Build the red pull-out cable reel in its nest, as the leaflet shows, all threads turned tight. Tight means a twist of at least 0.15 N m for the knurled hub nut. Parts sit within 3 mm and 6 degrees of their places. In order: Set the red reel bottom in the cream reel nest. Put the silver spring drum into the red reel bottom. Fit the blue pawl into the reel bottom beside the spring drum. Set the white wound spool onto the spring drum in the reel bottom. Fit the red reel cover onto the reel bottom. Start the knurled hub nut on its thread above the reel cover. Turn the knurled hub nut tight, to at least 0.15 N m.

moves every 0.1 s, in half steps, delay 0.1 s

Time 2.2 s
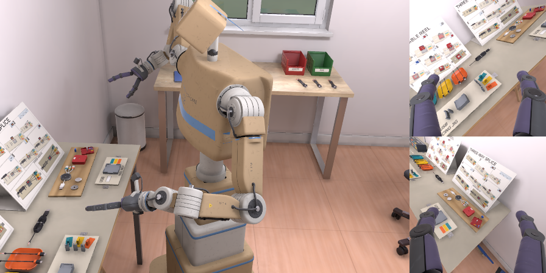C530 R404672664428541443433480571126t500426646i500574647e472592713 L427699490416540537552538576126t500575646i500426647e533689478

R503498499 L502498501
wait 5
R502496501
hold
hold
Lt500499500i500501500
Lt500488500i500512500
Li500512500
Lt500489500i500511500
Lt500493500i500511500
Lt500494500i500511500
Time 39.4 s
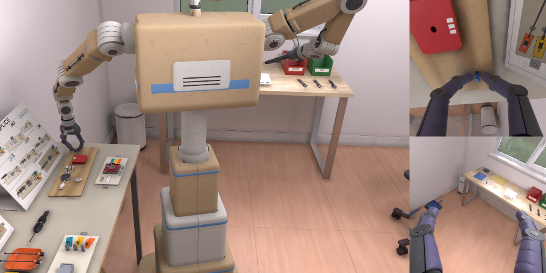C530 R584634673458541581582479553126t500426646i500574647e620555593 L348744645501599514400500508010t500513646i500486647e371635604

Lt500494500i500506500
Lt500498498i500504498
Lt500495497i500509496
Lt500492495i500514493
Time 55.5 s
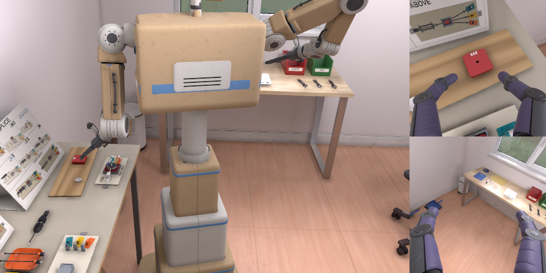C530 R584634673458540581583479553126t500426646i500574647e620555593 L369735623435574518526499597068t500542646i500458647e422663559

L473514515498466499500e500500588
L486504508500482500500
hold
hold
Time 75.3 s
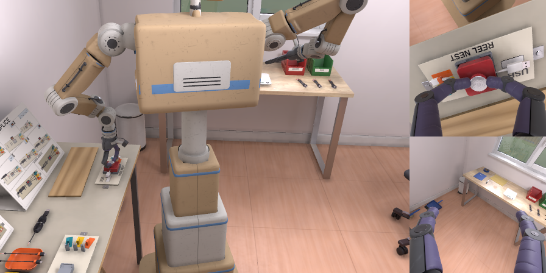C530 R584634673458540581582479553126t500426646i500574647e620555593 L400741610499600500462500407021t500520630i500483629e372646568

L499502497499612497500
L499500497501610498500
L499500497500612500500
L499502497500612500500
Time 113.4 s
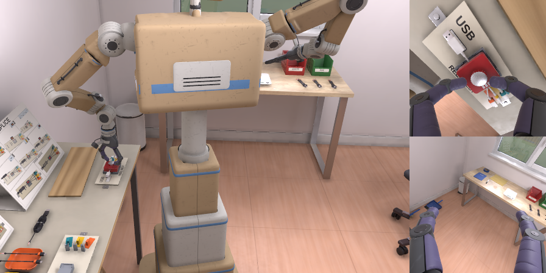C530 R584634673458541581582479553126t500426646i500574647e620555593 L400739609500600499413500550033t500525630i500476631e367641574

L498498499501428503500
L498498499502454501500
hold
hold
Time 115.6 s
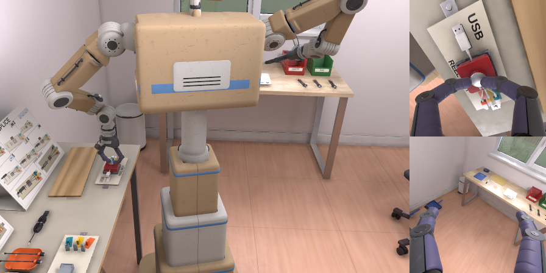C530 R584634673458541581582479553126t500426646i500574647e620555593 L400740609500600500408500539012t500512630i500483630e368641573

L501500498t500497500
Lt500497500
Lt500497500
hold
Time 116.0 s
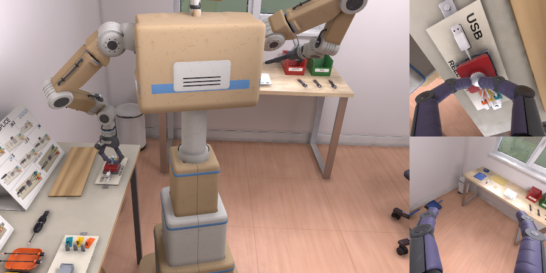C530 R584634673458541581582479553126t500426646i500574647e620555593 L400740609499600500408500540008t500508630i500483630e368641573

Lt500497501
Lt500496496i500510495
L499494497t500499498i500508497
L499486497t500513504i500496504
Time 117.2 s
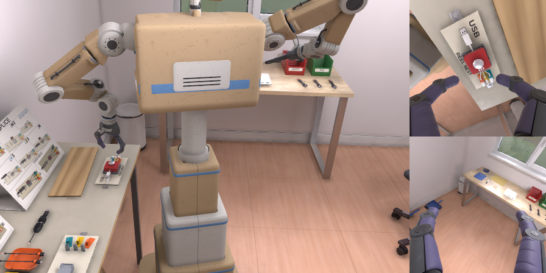C530 R584634673458540581582479553126t500426646i500574647e620555593 L402719607492599513409488539058t500537637i500462638e362634569

L505462487514500508500t500501501
L504480491510500506500
L500490494507500505500t500501501
L499496497
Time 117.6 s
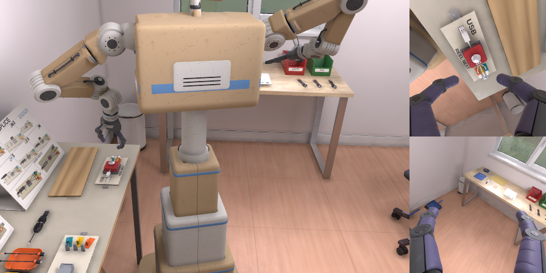C530 R584634673458540581582479553126t500426646i500574647e620555593 L403712605487597521410480538059t500538638i500462638e361632566

hold
hold
hold
hold
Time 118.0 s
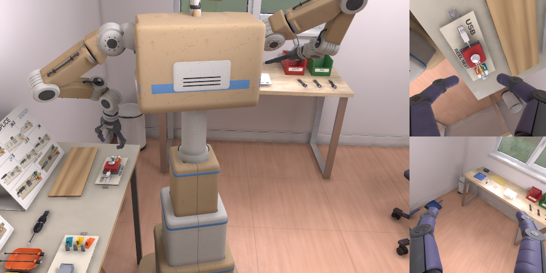C530 R584634673458540581582479553126t500426646i500574647e620555593 L403712605486597522410479538060t500538638i500462638e360631565

hold
hold
hold
hold
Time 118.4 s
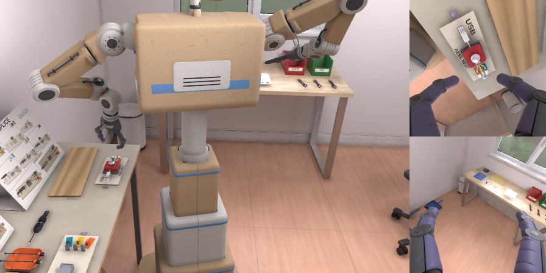C530 R584634673458540581582479553126t500426646i500574647e620555593 L403712605486597522410479538060t500538638i500462638e360631565

hold
hold
hold
hold
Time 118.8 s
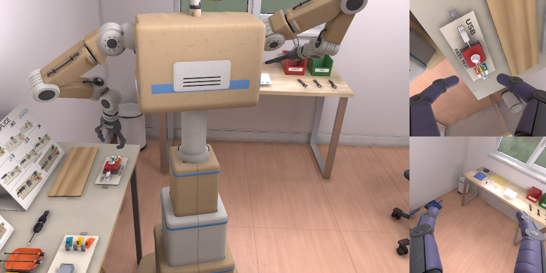C530 R584634673458540581582479553126t500426646i500574647e620555593 L403712605486597522410479538060t500538638i500462638e360631565

done
